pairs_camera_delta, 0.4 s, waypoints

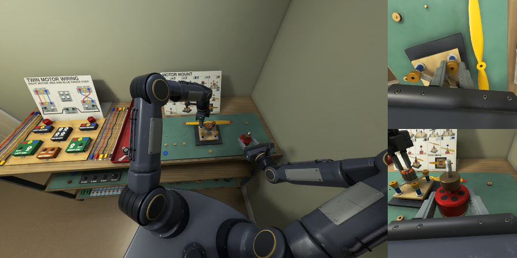R 277 56 698, -26 -57 78, 96 -21 17, 57. L 48 -39 815, 0 62 79, 29 -75 59, 22. Base. Head 20 52. Camera 716, 0 -62 -79

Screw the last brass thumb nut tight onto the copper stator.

R: position x=+0 y=+0 z=-1 rotation rx=+0.1 ry=+0.0 rz=+0.0 grip=-10 | L: position x=+0 y=+1 z=+0 rotation rx=+0.1 ry=+33.6 rz=+42.7 grip=-22 | base forward=+0 left=+0 turn_left=+0.0 | head pan=-0.1 tilt=+0.0
